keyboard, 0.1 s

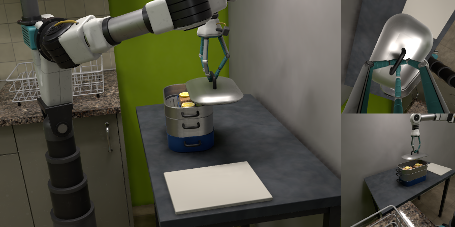R 113 428 1401, 0 100 0, -100 0 -6, 0, tips 0 -8 198, 3 2 199, -4 3 199. Base. Camera 1527, -2 37 93, 100 7 0

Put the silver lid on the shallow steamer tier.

> a15 w15 z17
